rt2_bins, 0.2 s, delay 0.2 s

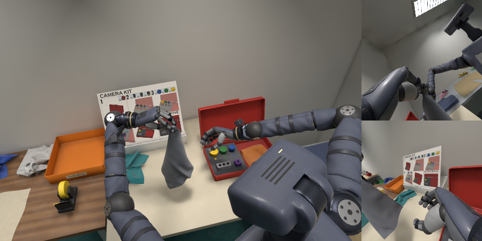R 559 -91 218, -3 81 -58, 100 6 4, 38, tips 15 20 124, 21 73 125, 4 74 125, -13 74 122, -28 76 110. L 530 66 407, -39 -72 -57, 27 50 -82, 0, tips 15 -59 119, 22 -45 124, 6 -52 127, -13 -47 122, -28 -49 109. Base. Camera -77 249 977, 72 -26 -64, -39 -92 -7

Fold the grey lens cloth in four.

0 130 127 128 125 129 138 155 128 128 128 128 128 128 128 128 128 128 128 128 128 128 128 127 127 129 128 128 128 255 128 128 128 128 128 128 128 128 128 128 128 128 128 128 128 128 128 128
